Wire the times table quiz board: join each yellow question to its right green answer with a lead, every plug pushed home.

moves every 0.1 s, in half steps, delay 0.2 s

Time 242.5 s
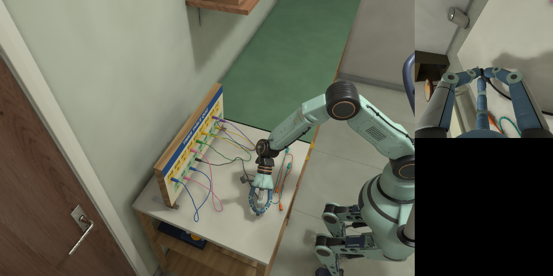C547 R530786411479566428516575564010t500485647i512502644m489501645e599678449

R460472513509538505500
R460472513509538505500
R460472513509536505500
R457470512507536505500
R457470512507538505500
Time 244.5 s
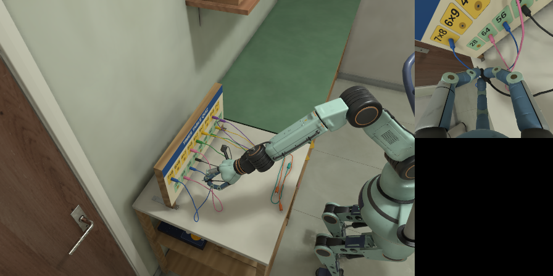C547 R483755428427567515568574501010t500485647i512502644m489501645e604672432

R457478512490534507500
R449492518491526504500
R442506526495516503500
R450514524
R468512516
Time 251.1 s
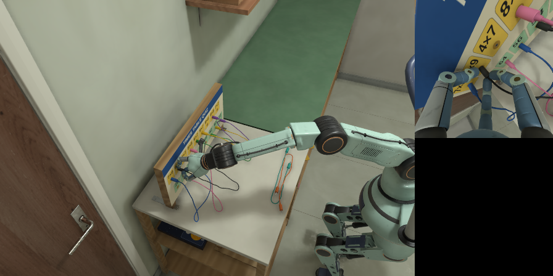C547 R457752438433567531561574473017t500482646i511514646m494512644e584699429

R504504500t500495500i509499501m484502503
R506506499t500497500i510499501m483503503
Ri510499501m487500502
R504500498i503498501m498498501
R505498497i500498500m502498500
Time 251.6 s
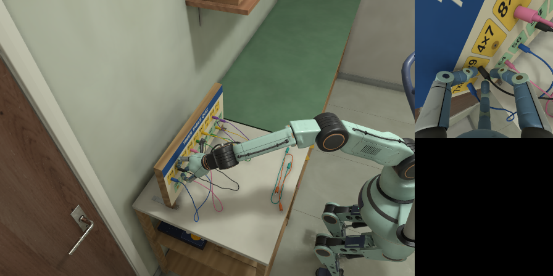C547 R458752438432566531561575473028t500478646i517513646m482513646e585695429

R518488491i498499500m504499500
R532476484
R552466479500502500500
R566468481500508500500
R577488494500518500500
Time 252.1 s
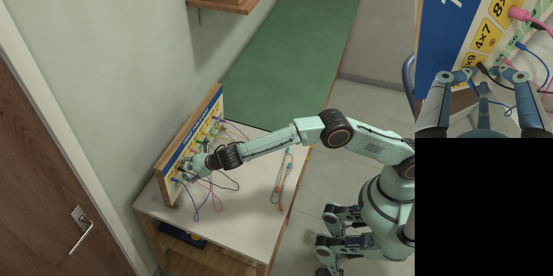C547 R462750436431566531560575473029t500478647i520511647m480511647e589690429

R583510506500530500500
R583522515500536500500
R579526517501538497500
R577526521501538497500
R577528521502538499500
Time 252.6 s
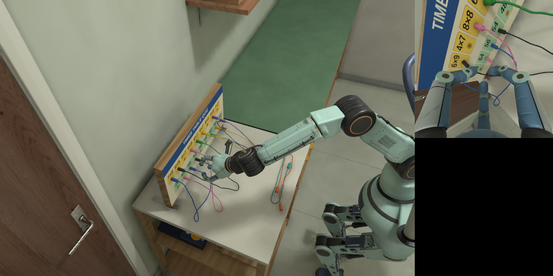C547 R483748436438565543553576462029t500478647i519511647m481511647e600675427

R578528520500538500500
R578528520500538500500
R578528520501538497500
R577528521501538497500
R577528521501538497500
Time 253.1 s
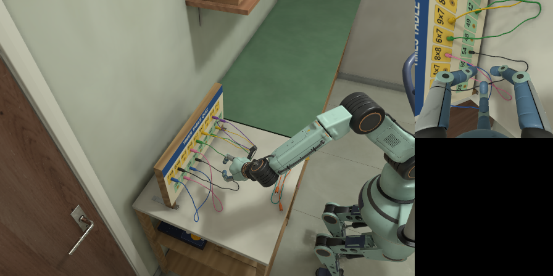C547 R505755442456565562537576446029t500478647i519511647m481511647e604672426

R577528521499538498500
R577526521500538500500
R578528522502538499500
R577528521501538497500
R577528521499538498500
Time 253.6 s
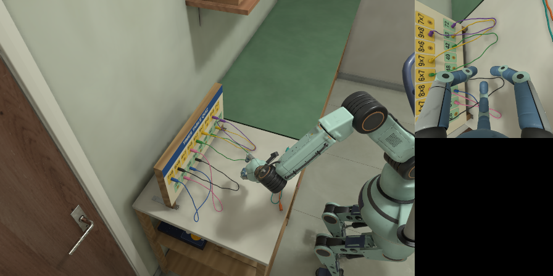C547 R526762448479565573517576437029t500478647i519511647m481511647e605671425

R577526521500538500500
R578526522502538499500
R575528522501536497500
R575528522499536498500
R578526522500538500500
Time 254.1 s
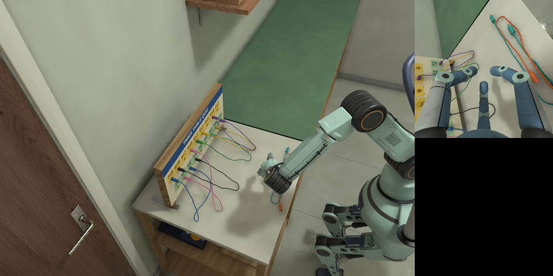C547 R548770454506564576495576436029t500478647i519511647m481511647e605671427

R575526522500536500500
R562536523500530500500
R545544520499520498500
R528542516499512498500
R512532510
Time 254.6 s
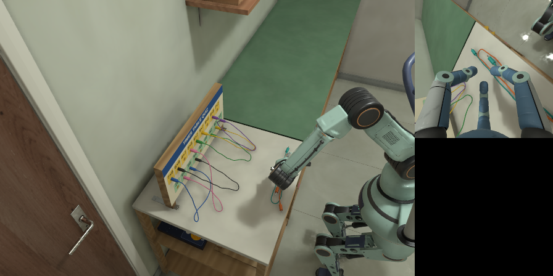C547 R568778460529564571475576441029t500478647i519511647m481511647e604671431

R503516505
hold
R500500500
hold
hold
R500506509
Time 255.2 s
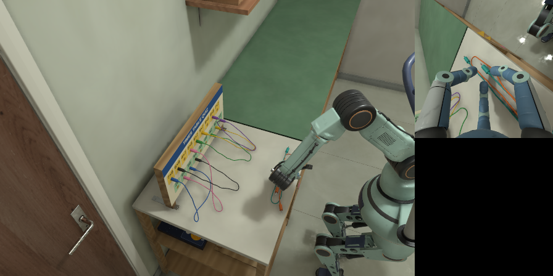C547 R572785462533564569472576442029t500478647i519511647m481511647e601675432

R502512519
R505518529
R507522532
R505528529
R505528520
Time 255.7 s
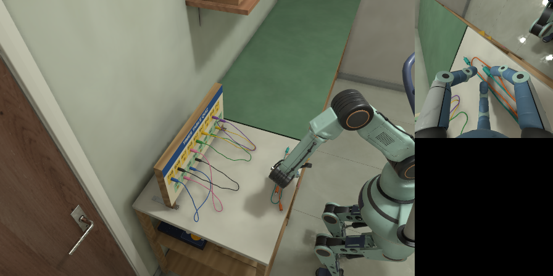C547 R573788467533564569472576442029t500478647i519511647m481511647e600675434

R503524512
R503518505
R501514502
R500512500
Rm500501500
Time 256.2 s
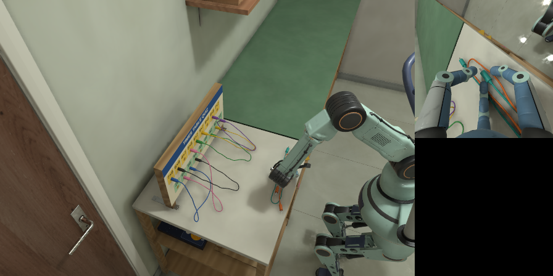C547 R574794471533564569472577442029t500478647i519511647m481511647e597679436

R501506502
Ri500503501m500504500
Ri500504501m500505501
Rt500507500i491498501m509498501
Ri487495496m513495496
Ri488496496m512496496
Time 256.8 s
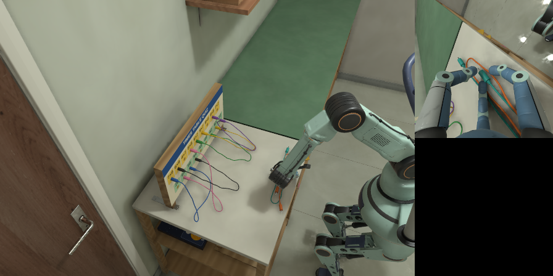C547 R574795471533565569472576442026t500478647i519508646m481508646e596680436

Ri492497497m508498496
Rm507500498
Ri493499498
hold
hold
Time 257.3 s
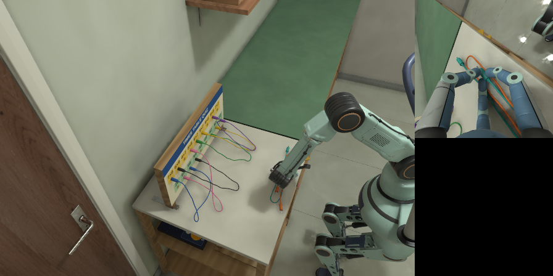C547 R574795471533565569472576442012t500484647i512504646m488504645e596680436

Ri493499497
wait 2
Ri483493490m517494490
hold
Ri484495491
Ri485498492m516498492
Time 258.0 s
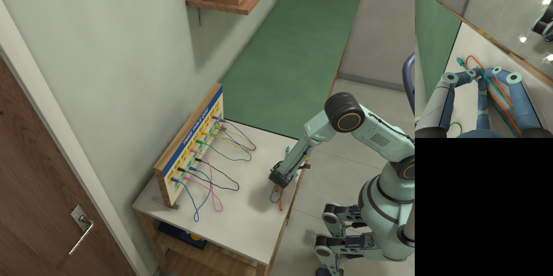C547 R574795471533564569472576442010t500484647i511503645m488502645e596680436

hold
Rt500501500
hold
hold
hold
hold
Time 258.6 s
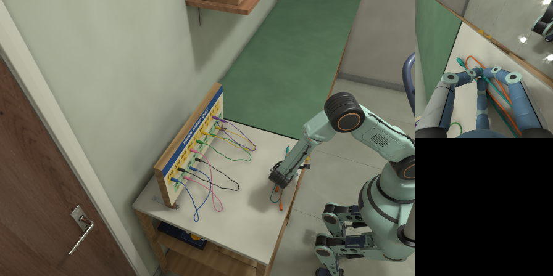C547 R574795471533564569472576442010t500485647i511501644m488501644e596680436

R500478500
R498456501499498503500
R492440502490492507500
R487436504484486512500
R482434509479480517500
R480438510477478518500
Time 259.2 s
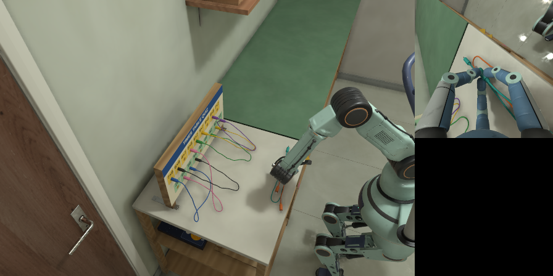C547 R573788471530567568472574439010t500485647i511502645m488501644e602674437

R479440508480476519500
R478440509483474519500
R478440510485472520500
R478440510486470522500
R478440509489470523500
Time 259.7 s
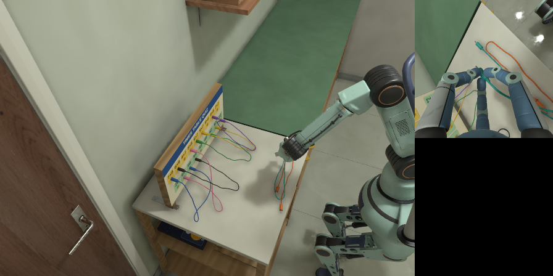C547 R567771473503582557476556421010t500485647i511502645m488501644e624657440

R476440510493470521500
R472442511497468521500
R467450514499468521500
R452466516502466517500
R440482518502464514500
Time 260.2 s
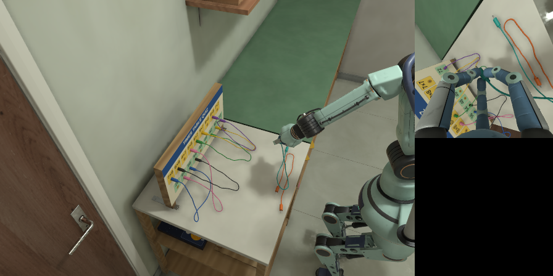C547 R559755475471584546491545411010t500485647i511502645m488501644e645649441

R430494521503464512500
R426500522505464511500
R426504522508464512500
R429510523511464513500
R432518524510464511500
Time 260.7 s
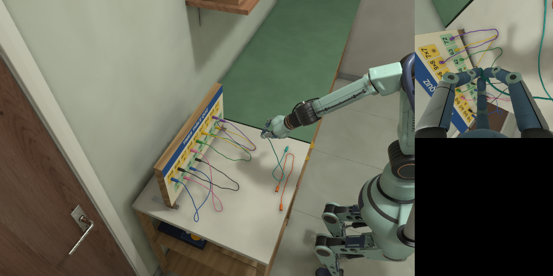C547 R542750480448578534514548413010t500485647i511502645m488501644e643650443

R431528527510462511500
R433534528512464510500
R436536529512466512500
R434538530514466515500
R431540527514470515500
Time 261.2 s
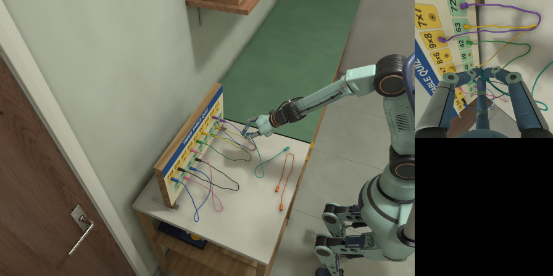C547 R523755486431569520537558427010t500485647i511502645m488501644e628657450

R421550520510478511500
R413558513505486506500
R418556509
R431546504
R450534502
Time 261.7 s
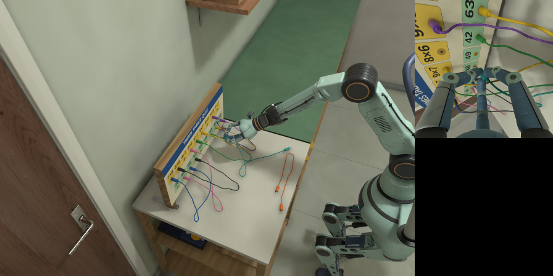C547 R502767491421560509546569444010t500485647i511502645m488501644e610671460

R467524500
R482514500
hold
hold
hold
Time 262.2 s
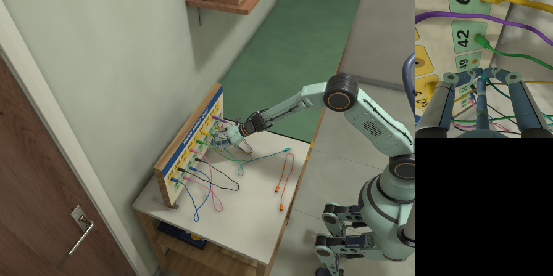C547 R490775492420560508546569444010t500485647i511502644m488501644e601681462

hold
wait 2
R496504502498496496500
R492508506497494493500
R491506509
R490502507499500498500
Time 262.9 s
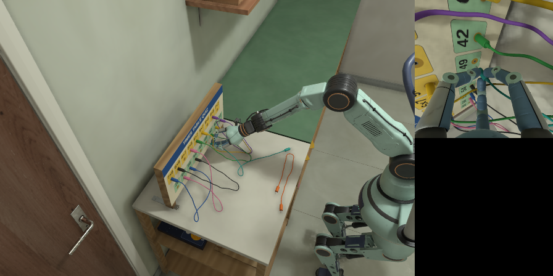C547 R489776492421561507547568444010t500485647i511502644m488501644e600682462

R491500504
R491500504
R489500505
R489500505
R487498506
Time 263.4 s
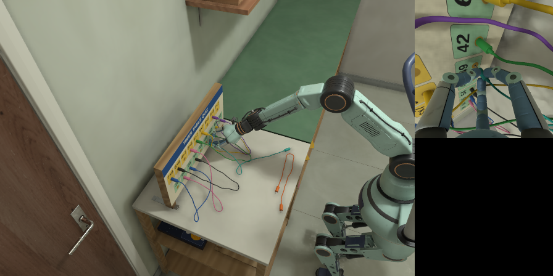C547 R487776494422563506550566444010t500485647i511502644m488501644e599684463

R487498506
hold
hold
hold
Rt500498500i489498495m511499495
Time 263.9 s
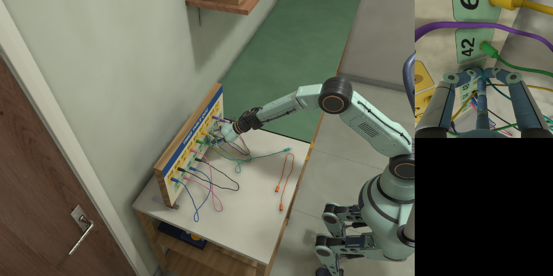C547 R485776495422563505550566444010t500485647i511502645m488502644e598686464

Rt500496500i507504499m493504499
hold
Ri507504499m492504499
Ri507505501m493505501
Ri502503502m498504502
Ri499502503m502503503
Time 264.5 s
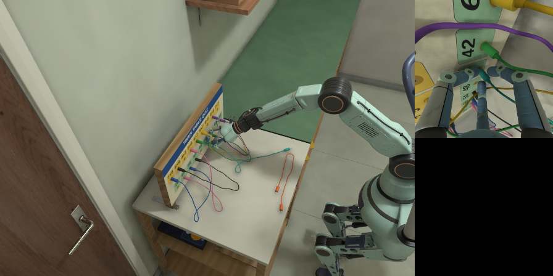C547 R484776495422563506549566444022t500481647i518506643m482506643e598686464

Ri497501502
Rm503500501
Ri498500500
hold
hold
R507500492502502504500
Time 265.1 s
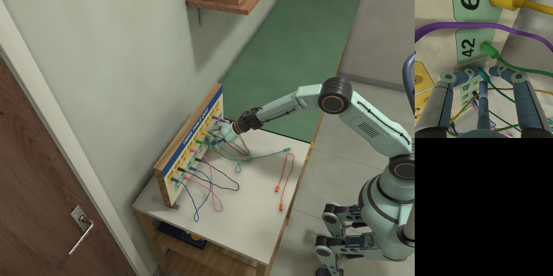C547 R484776495422563506549566444023t500481647i517509646m483509646e598686464

R514498487503502507500
R512498492503502505500
hold
hold
hold
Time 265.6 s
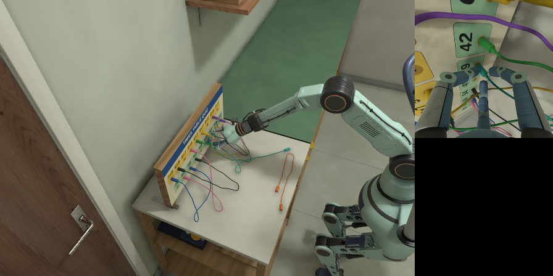C547 R486776493420560508546569444022t500481647i517509646m483509646e599684463

Ri492496501m508496501
Ri488494496m512494496
Ri487493495m513493495
Ri485491491m512494494
Ri485492490m515493491
Ri485493490m515493490
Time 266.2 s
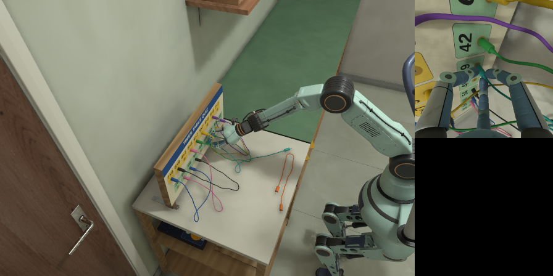C547 R486776493420560508547569444011t500481647i510505645m491505645e599684463

hold
Rm514495491
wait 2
R491494504
R484494508
R479494512
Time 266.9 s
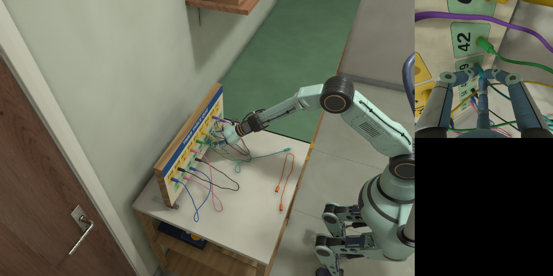C547 R486776493420560507547569444009t500481647i509503644m492502644e599684463

R474496515
R469496515
R471496514
R471498514i488490493m510490493
R473500513501502502500
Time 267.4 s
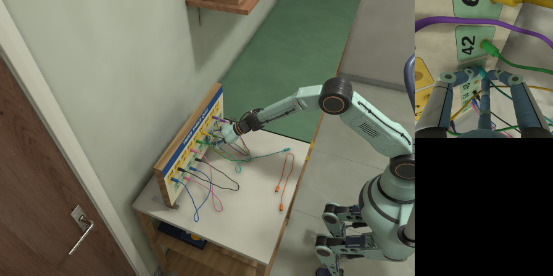C547 R484776494421561507547568444014t500481647i510511645m493509644e597686464

R475500512t500499500
hold
R478500509t500495500i506498501m491498502
R490500503t500494501i510499502m486500504
R505502496i511499502m484499504
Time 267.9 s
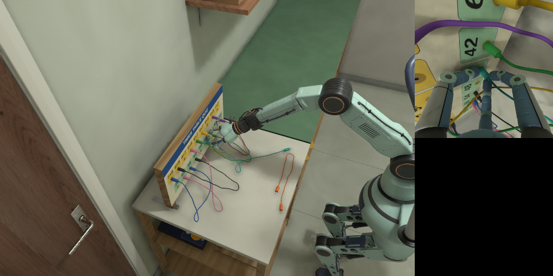C547 R484775495421561507548568444017t500482646i510514645m493512644e597687464

R508504494t500493502i511497502m487498503
Ri505497501m498499500
R504498498i500498500m502500499
R506498499i497499500m504500499
R514492498t500501500
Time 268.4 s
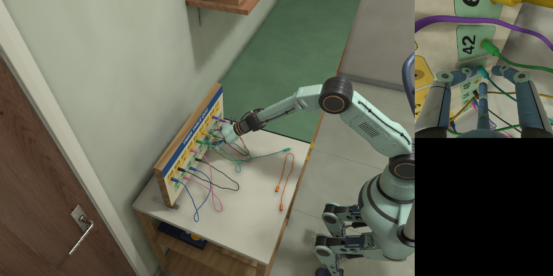C547 R485776494421560508547569444033t500477647i522512647m477511647e598685463

R526484494t500502500
R539476490t500503500
R549472483
R557470475
R560470469
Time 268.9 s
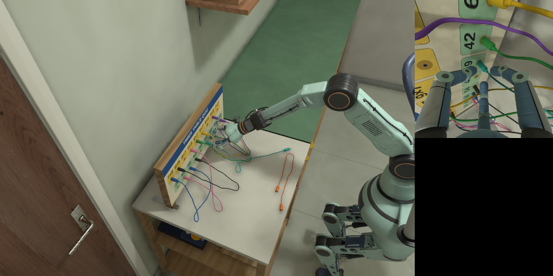C547 R490772493420560508546569444029t500477647i519511647m481511646e602680462

R560470464
R560472462
R553476468
R545480474
R532486480
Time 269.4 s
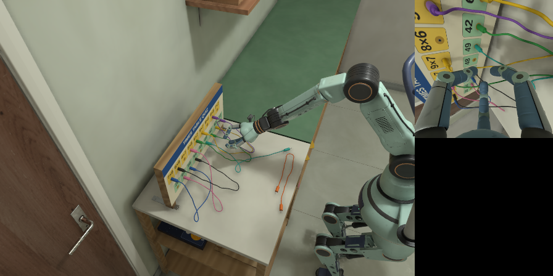C547 R506764485420560508546569444028t500478647i519511647m481511646e614667456

R522490485
hold
hold
hold
R500500500
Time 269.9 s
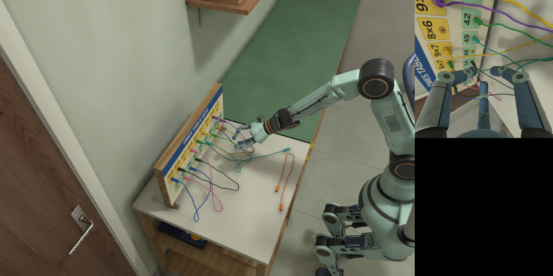C547 R514760480420560508546569444028t500478647i519511647m481511646e621661453

R502500499
R504502500498504496500
R510502502495512494500
R517504503490518489500
R521506503489522486500
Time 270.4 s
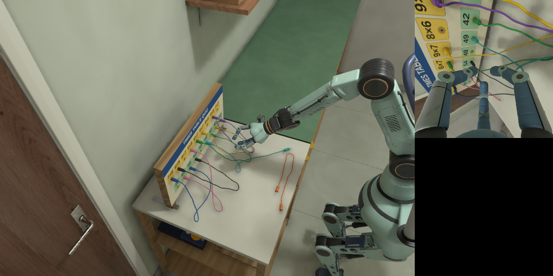C547 R515761480421561509547568443028t500478647i519511647m481511646e621661453

R522506505488526484500
R525508506488530484500
R527508505489532483500
R526508503489532483500
R526508503489532483500
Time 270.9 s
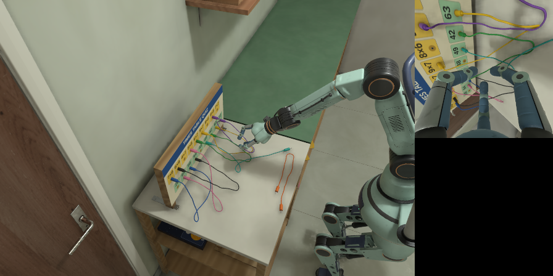C547 R521763482433572518540555427028t500478647i519511647m481511646e624659450

R527510505490532485500
R525510506490534485500
R524508504492534484500
R524508504493534486500
R525508506495534485500
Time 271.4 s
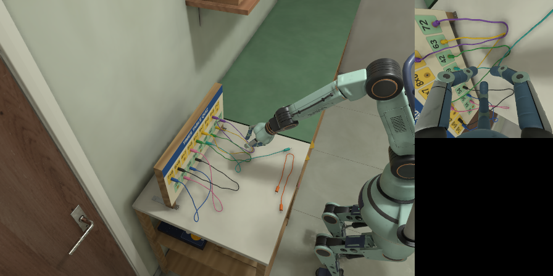C547 R529765483451583528523543412028t500478647i519511647m481511646e624659449

R525510506495534485500
R524508504496534487500
R525510506498534486500
R523508507498534486500
R522508505498534486500
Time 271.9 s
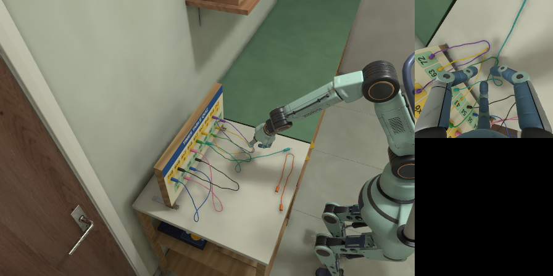C547 R536768485473590535499536407028t500478647i519511647m481511646e621660448

R522510505500534487500
R522510505502534486500
R522508505502536486500
R523508507502536486500
R523510507505534487500
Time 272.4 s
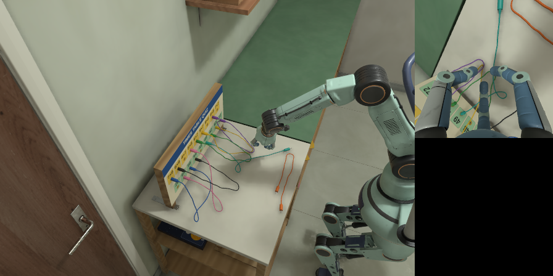C547 R543770486497592539474537411028t500478647i519511647m481511646e615664448

R521510506506534486500
R521510506506534486500
R522510505506534486500
R523508507506534486500
R521508507508532485500
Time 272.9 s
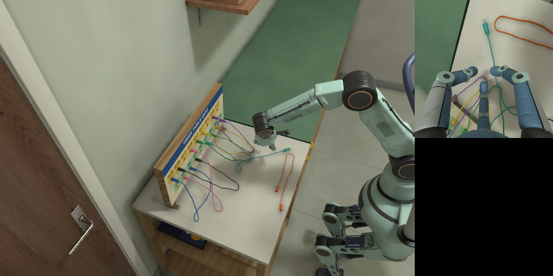C547 R550773488522589540452545425028t500478647i519511647m481511646e608670449

R521510506508532485500
R520510504510532484500
R521510506510532484500
R521510506510532484500
R521510506512532483500
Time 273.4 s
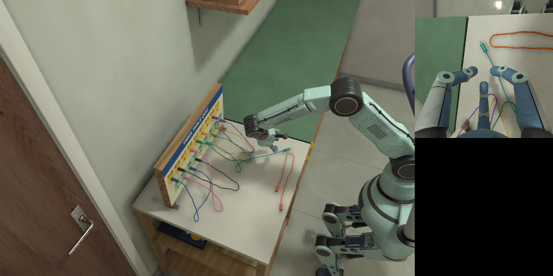C547 R556775489546581536439558447028t500478647i519511647m481511646e600678452

R521510507511532481500
R521512507511530481500
R521522507511524486500
R521534506508518489500
R518536505504510494500
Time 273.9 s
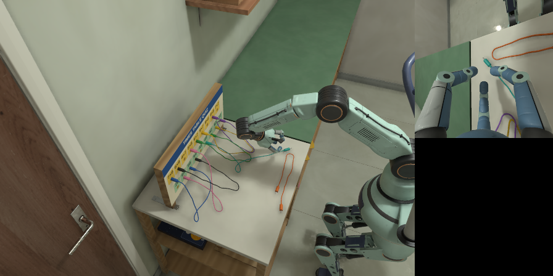C547 R563777491567569526437572472028t500478647i519511647m481511646e592689456

R511530504
R507518501500500500500
hold
R500500500
hold
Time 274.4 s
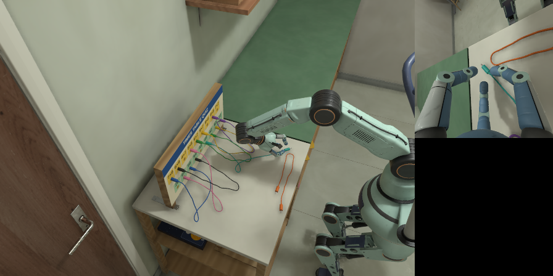C547 R567785492573564523439577480028t500478647i519511647m481511646e590695458

R500500500
R506506504
R516512510500498500500
R525516515500496500500
R528522517500496500500
R526526516500496500500
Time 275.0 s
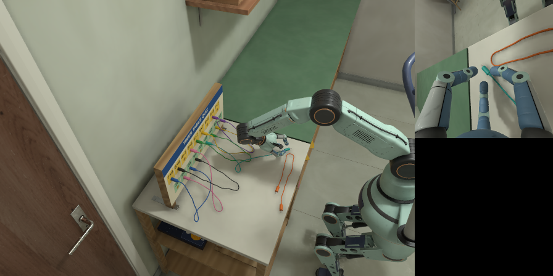C547 R568786493573564523439577480028t500478647i519511647m481511646e590695459

R520530513
R510524506
R504520503
R502514499
R502512499
